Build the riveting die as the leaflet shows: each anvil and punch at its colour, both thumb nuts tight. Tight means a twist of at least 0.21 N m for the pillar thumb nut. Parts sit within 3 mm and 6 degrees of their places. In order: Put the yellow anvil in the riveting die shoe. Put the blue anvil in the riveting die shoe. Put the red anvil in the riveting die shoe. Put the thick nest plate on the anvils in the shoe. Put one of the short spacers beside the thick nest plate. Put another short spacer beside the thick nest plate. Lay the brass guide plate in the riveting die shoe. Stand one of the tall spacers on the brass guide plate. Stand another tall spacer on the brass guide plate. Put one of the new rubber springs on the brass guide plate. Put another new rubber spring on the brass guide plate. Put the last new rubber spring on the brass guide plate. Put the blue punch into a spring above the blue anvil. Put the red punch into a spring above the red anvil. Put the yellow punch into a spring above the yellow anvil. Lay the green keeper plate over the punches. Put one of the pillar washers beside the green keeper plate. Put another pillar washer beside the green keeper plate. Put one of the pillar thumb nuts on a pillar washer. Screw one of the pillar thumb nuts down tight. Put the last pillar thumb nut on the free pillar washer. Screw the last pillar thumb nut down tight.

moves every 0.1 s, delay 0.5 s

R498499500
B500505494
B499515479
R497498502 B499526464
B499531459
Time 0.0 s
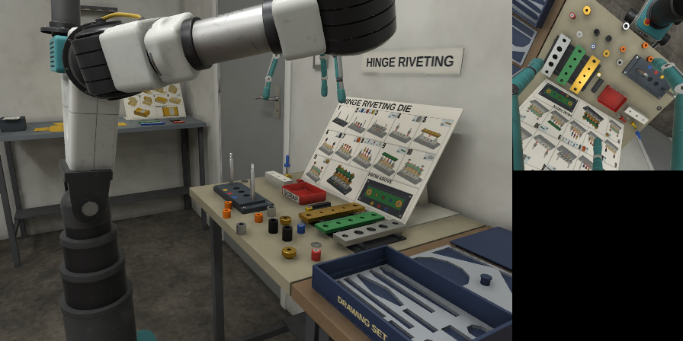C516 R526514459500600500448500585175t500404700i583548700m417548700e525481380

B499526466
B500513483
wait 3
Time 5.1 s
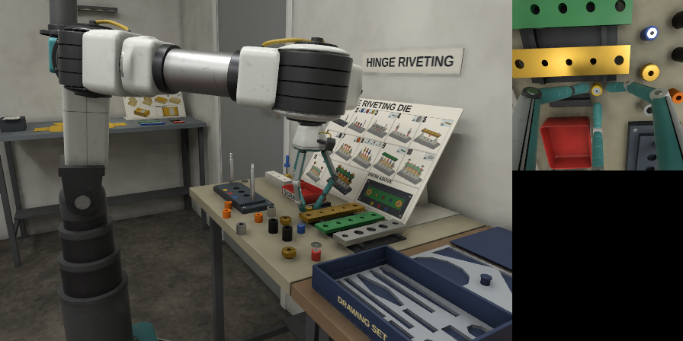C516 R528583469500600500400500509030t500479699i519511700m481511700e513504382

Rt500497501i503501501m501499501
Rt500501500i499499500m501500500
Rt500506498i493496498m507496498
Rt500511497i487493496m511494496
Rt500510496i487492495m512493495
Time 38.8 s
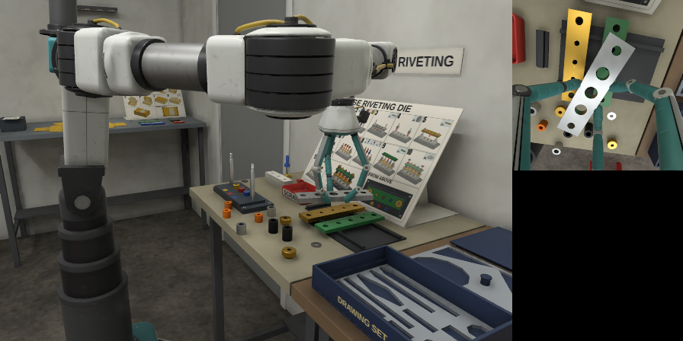C516 R538568448501600501508500400042t500466699i520513698m479513698e504500365

R449469542500525500500e516484541
R449469542500525500500e515481545
R449469541500525501500
R450471541500525501500
R452475539500525501500
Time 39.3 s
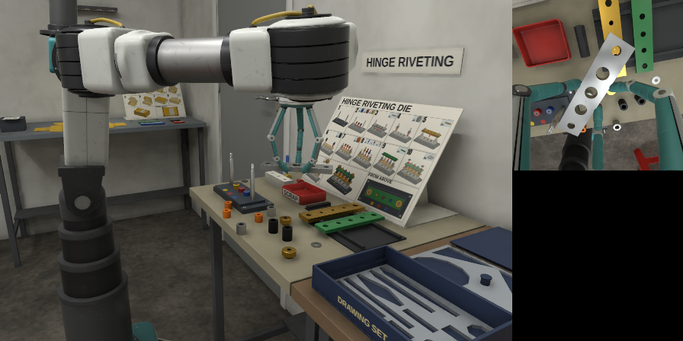C516 R517556466500600500472500404042t500466699i520513698m479513698e511496377

R457485535500525500500
R463497530500525500500
R471513524501525500500
R479526517501524500500
R487532510501520500500
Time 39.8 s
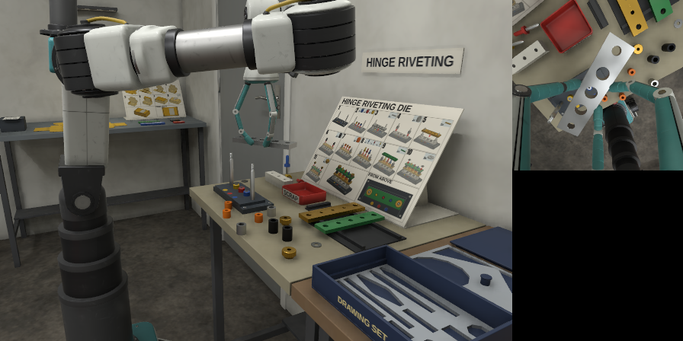C516 R497544484501600500440500420042t500466699i520513698m479513698e518488397

R492531505500516500500
R496521502500510500500
hold
hold
hold
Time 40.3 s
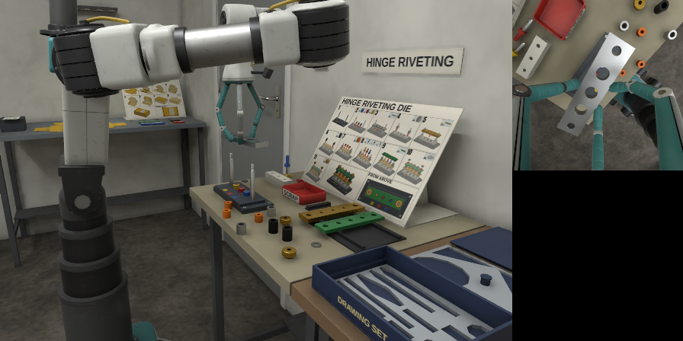C516 R485547495501600500416501445042t500466699i520513698m479513698e520485414

hold
R498500500
R498501500
R497503500
R498504500
R498504500
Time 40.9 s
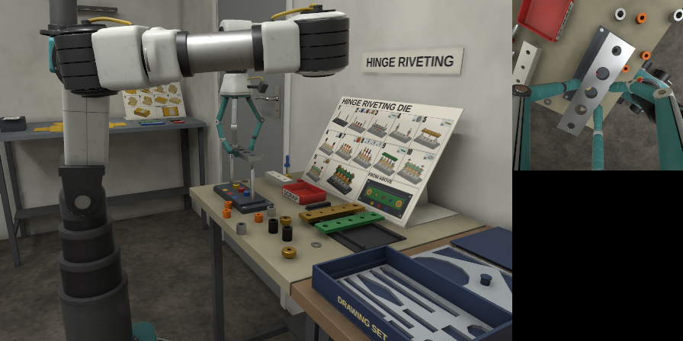C516 R483554495501600500410501455042t500466699i520513698m479513698e521489416

R498505500
R498505500e500502496
R499506501e500502496
R499506501e500502496
R499506501
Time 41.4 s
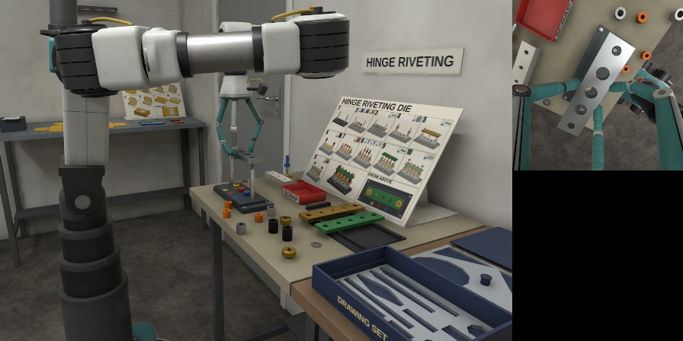C516 R483556495501600500411501455042t500466699i520513698m479513698e521490416

R499506500
R498506500
R498505500
R498505501
R499503501
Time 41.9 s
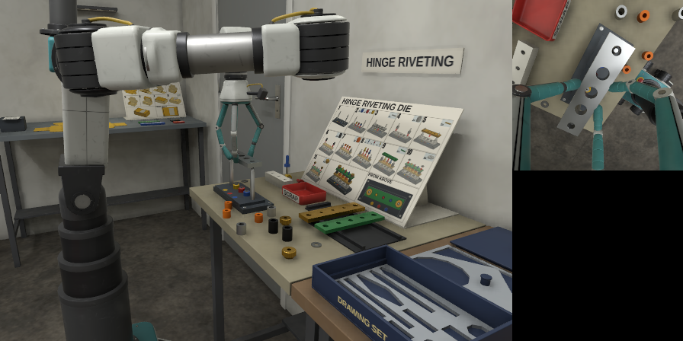C516 R483558495501600500411501455042t500466699i520513698m479513698e521491416

hold
hold
hold
R499505500
R499512500
